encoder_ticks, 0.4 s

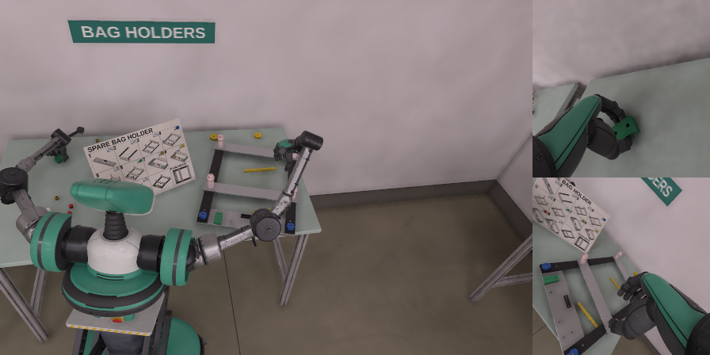R joints 128 66 -51 55 90 -116 -36, 475 -522 356, 0 1 -100, 83 56 1, 45, tips 15 17 124, 21 76 125, 4 76 125, -13 77 122, -28 79 109. L joints 117 53 -114 64 66 -67 76, 681 495 14, 0 0 -100, -55 -84 0, 27, tips 15 -25 124, 24 -66 125, 6 -66 125, -10 -41 61, -21 -40 55. Torso joints 131. Base. Camera -633 -414 1401, 70 -3 -72, 7 -99 11
3510,2801,1467,2674,3072,729,1634,45,15,17,124,21,76,125,4,76,125,-13,77,122,-28,79,109,3383,2648,756,2778,2799,1282,2917,27,15,-25,124,24,-66,125,6,-66,125,-10,-41,61,-21,-40,55,131,0,0,2048

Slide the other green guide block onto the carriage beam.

3510,2802,1467,2674,3072,729,1634,45,15,17,124,21,76,125,4,76,125,-13,77,122,-28,79,109,3390,2649,760,2779,2800,1272,2911,12,17,-45,118,22,-55,122,5,-57,121,-10,-41,58,-21,-41,52,131,0,0,2048
